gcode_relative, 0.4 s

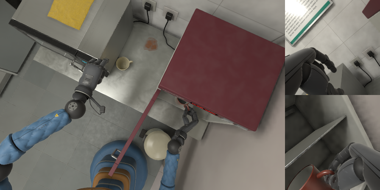R 644 -413 937, 93 18 -33, 19 -98 -2, 0, tips 21 39 123, 24 50 120, 6 36 97, -12 37 101. L 765 27 1177, 58 -9 -81, -79 18 -59, 20, tips 21 -18 124, 26 -75 125, 6 -35 96, -12 -36 101. Camera 587 -163 1896, 11 1 -99, 12 -99 0

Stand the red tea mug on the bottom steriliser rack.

T1 G91 G1 X37.5 Y-12.8 Z-8.9
T2 G91 G1 X0.0 Y0.0 Z0.0 A0.0 B0.0 C0.0 S20.5
